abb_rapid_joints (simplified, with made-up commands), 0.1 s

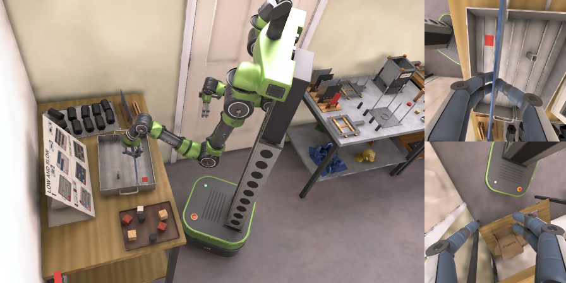R joints -9 -29 129 -29 -93 -104, 281 -220 52, -6 16 -98, -33 93 18, 60, tips 0 -39 145, 12 38 147, -12 38 147. L joints 11 4 116 -7 -88 -162, 495 305 147, -8 -12 -99, 86 50 -13, 0, tips 0 7 144, 12 -7 146, -12 -7 146. Torso joints 708. Base. Camera 45 1224 1484, 7 -65 -76, -95 -28 16
T_ROB_R: MoveAbsJ [-8.8,-29.4,129.0,-29.4,-93.1,-104.4], v10, fine, tool0;
T_ROB_R: g_MoveTo 60.1;
T_ROB_R: Set_thumb [0.0,-39.3,145.4];
T_ROB_R: Set_index [11.5,37.8,146.8];
T_ROB_R: Set_middle [-11.5,37.8,146.8];
T_ROB_L: MoveAbsJ [11.4,4.0,116.1,-7.4,-88.1,-161.8], v10, fine, tool0;
T_ROB_L: g_MoveTo 0.0;
T_ROB_L: Set_thumb [0.0,6.5,143.8];
T_ROB_L: Set_index [11.5,-6.9,146.4];
T_ROB_L: Set_middle [-11.5,-6.9,146.5];
Set_torso [708.2];
Set_base [0.0,0.0,0.0];

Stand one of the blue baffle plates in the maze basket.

T_ROB_R: MoveAbsJ [-8.8,-29.5,129.0,-29.4,-93.1,-104.4], v10, fine, tool0;
T_ROB_R: g_MoveTo 60.2;
T_ROB_R: Set_thumb [0.0,-39.6,145.6];
T_ROB_R: Set_index [11.5,38.8,146.7];
T_ROB_R: Set_middle [-11.5,38.8,146.7];
T_ROB_L: MoveAbsJ [11.5,3.7,114.5,-7.2,-86.9,-161.9], v80, fine, tool0;
T_ROB_L: Set_thumb [0.0,-17.7,128.7];
T_ROB_L: Set_index [11.5,17.4,132.9];
T_ROB_L: Set_middle [-11.5,17.9,132.5];
